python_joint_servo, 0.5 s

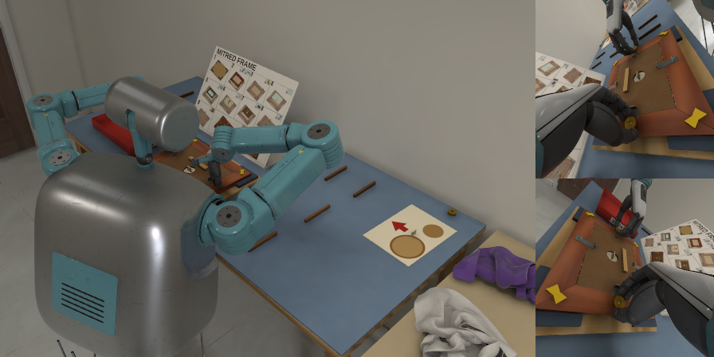R joints 128 25 -104 125 66 -59 71, 470 11 53, 0 -1 -100, 76 65 0, 25, tips 14 26 125, 24 66 125, 6 67 125. L joints 117 58 -97 91 123 -67 -53, 565 253 52, -1 1 -100, -17 98 1, 25, tips 15 -27 125, 24 -67 125, 6 -67 126. Torso joints 125. Base. Camera -614 -684 973, 73 35 -58, 44 -90 0
right.servo_j([2.238, 0.428, -1.809, 2.181, 1.157, -1.028, 1.231])
right.gripper.move(0.025)
right.move_thumb(0.014, 0.026, 0.125)
right.move_index(0.024, 0.066, 0.125)
right.move_middle(0.006, 0.067, 0.125)
left.servo_j([2.039, 1.019, -1.689, 1.590, 2.148, -1.169, -0.930])
left.gripper.move(0.025)
left.move_thumb(0.015, -0.027, 0.125)
left.move_index(0.024, -0.067, 0.125)
left.move_middle(0.006, -0.067, 0.126)
torso.move(0.125)
base.move(0.000, 0.000, 0.000)

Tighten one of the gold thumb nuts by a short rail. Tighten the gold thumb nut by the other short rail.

right.servo_j([2.057, 0.513, -1.673, 1.925, 1.797, -0.859, -0.156])
right.gripper.move(0.026)
right.move_index(0.024, 0.066, 0.126)
right.move_middle(0.007, 0.068, 0.125)
left.servo_j([2.225, 1.151, -1.883, 1.993, 1.501, -0.898, 0.316])
left.gripper.move(0.026)
left.move_thumb(0.016, -0.027, 0.125)
left.move_middle(0.006, -0.068, 0.125)
